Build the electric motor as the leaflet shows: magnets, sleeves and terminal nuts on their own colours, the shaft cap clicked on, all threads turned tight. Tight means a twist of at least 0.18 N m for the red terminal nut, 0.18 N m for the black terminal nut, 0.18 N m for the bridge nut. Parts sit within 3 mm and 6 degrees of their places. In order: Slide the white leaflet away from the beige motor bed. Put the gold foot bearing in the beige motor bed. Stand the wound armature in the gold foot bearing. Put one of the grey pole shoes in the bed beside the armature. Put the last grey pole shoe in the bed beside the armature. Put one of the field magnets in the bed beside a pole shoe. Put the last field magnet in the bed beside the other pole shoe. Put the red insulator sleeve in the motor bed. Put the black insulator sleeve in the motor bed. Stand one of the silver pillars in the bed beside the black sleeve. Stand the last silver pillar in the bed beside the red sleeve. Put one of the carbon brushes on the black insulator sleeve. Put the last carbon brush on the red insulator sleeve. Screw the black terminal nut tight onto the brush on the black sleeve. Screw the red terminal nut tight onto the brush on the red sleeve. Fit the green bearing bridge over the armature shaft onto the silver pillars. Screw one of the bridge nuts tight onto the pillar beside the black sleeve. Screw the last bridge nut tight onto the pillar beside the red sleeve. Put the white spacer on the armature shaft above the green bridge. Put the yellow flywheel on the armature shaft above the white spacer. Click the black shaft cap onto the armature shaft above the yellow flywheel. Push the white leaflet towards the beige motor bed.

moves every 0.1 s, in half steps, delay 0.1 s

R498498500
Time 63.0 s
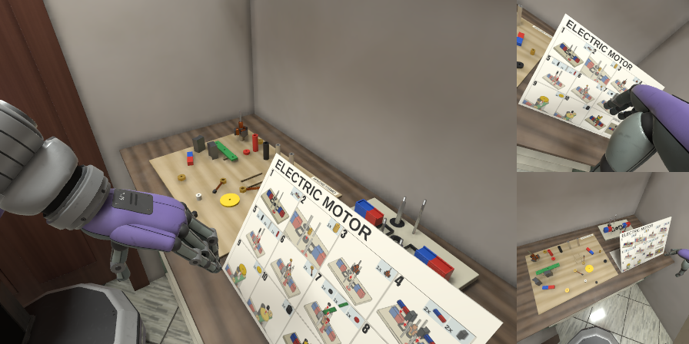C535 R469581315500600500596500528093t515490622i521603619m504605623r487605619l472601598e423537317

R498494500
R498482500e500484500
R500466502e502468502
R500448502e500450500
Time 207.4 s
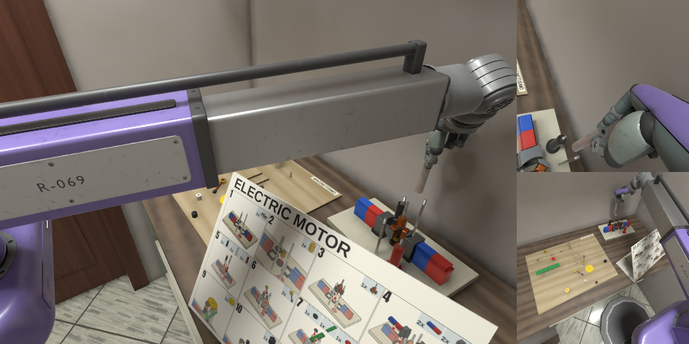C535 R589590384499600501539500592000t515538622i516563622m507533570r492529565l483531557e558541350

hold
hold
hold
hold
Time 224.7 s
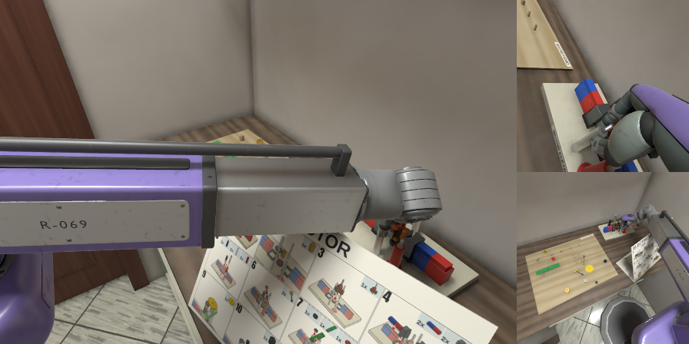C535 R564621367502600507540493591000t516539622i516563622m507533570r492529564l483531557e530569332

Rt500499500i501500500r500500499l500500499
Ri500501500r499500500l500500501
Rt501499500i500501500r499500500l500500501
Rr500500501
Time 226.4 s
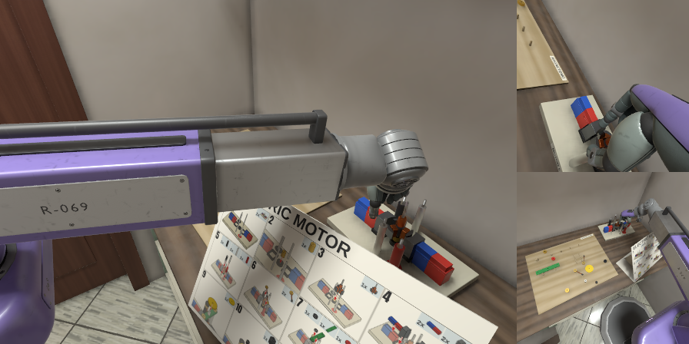C535 R557608372503600505547494588012t515526622i515570623m506536585r491531577l482532568e521558338

R401492579500530502500m500500501
R399494580500530502500l500500501
R395496581498532500500
R392496585498532502500
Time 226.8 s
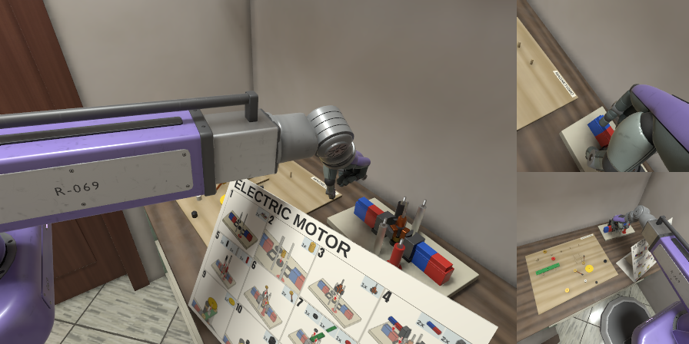C535 R539607387503600504562495578016t515523622i515572623m506536586r491532579l482533570e500556351

R391496589500532502500
R394498594500534502500
R394500598500534502500
R393502600500534502500
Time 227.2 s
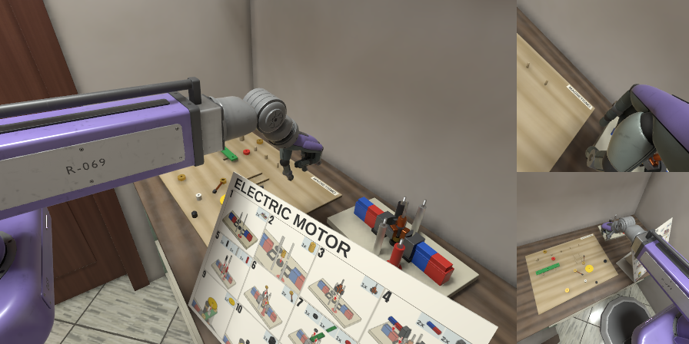C535 R519606404503600502578497563016t515523622i515572623m506536586r491532579l482532570e477555368

R390506593500534502500
R388512582500534502500
R388518576502532502500
R392526575501532504500
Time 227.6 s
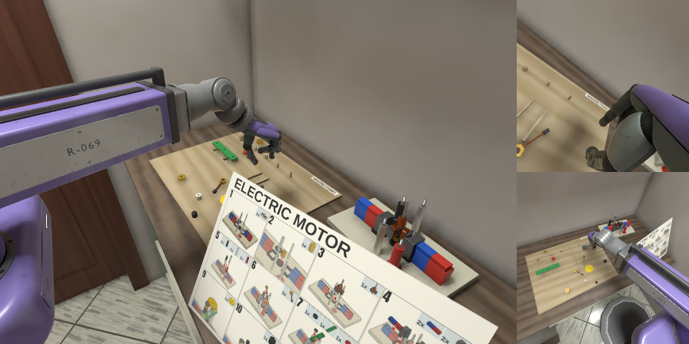C535 R498608422503600500590497544016t515523622i515572623m506536586r491532579l482532570e457556386

R398536574501530504500
R409548570499528504500
R421562560500524502500
R435578551500520502500
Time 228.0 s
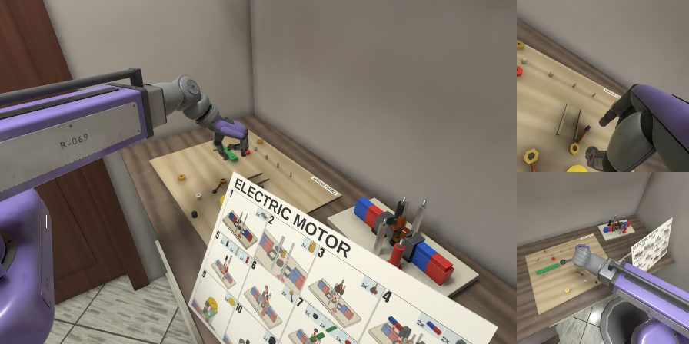C535 R478614436502600500597498525016t515523622i515572623m506536586r491532579l482532570e441561403

R454580536502514502500
R474572519
R491550506
R496526499500500502500
